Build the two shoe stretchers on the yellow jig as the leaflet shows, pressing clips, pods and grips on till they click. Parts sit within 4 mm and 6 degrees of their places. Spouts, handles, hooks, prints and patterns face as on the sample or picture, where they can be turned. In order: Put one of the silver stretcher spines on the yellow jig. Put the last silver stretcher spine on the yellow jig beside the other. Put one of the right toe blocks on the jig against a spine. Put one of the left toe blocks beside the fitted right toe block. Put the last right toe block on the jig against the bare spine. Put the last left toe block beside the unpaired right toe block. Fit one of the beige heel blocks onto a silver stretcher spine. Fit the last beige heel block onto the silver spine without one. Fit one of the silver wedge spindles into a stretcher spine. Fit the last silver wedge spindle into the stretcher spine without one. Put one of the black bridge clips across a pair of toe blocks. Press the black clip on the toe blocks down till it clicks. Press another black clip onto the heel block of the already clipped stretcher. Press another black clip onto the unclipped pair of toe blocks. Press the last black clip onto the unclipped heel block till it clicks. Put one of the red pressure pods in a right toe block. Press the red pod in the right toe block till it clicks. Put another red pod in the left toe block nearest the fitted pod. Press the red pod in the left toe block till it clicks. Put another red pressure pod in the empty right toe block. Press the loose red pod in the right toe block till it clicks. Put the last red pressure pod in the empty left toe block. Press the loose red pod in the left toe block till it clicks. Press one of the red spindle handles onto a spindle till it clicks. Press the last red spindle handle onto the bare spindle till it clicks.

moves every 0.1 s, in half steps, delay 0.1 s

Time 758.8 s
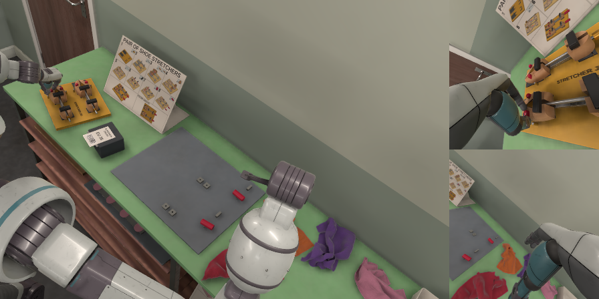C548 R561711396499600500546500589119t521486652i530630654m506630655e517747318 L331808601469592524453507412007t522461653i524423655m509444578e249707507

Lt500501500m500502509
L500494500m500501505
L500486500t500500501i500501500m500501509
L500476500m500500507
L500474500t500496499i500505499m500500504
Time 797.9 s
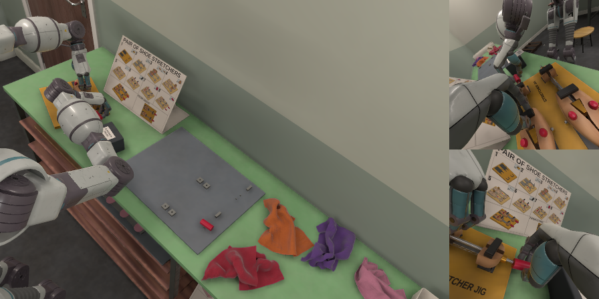C548 R391813572509599513590487541015t511536651i533569653m509575656e431785463 L366806612499600502448498585011t520461653i533430653m508429653e299721549

hold
hold
R490500511
R492500507
R495500503
R497500499
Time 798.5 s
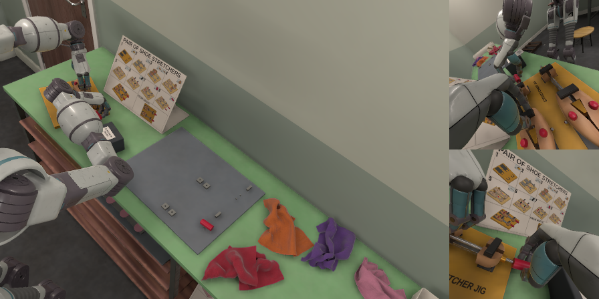C548 R391813572508599513590487542015t512536652i533569653m509574656e431785463 L366806612499600502448498585011t520462653i533430653m508430653e298721549

R499500498
R502500499
hold
hold
Rt507530490m499483492
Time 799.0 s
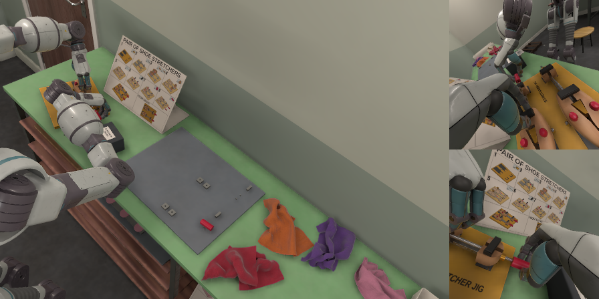C548 R391813571508599514590487542016t516535652i534570653m509573655e432786462 L366806611499600502448498585011t520461653i533430653m508429653e298721549

hold
hold
R499500505499504498500
R499500505496508498500
hold
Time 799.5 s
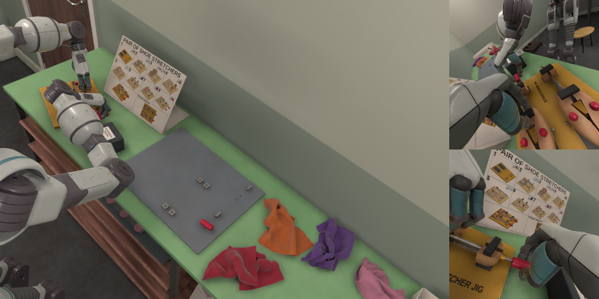C548 R392813570509599513590487541016t515535652i534570653m510573655e432786462 L367806611499600502448498585011t520461653i533430653m508429653e298721549

hold
Rt506530490
hold
hold
R501502502
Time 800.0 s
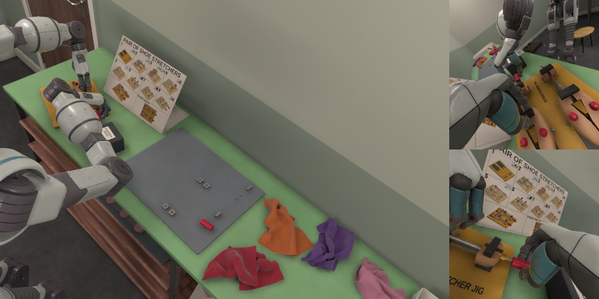C548 R392813570510599512591486539016t515535652i534570653m510573656e430785463 L367806611499600502448498585011t520461653i533429653m508429653e298721549

R503502498
R505502497e509496499
R505500497
R503500498t504530490m498484492
hold
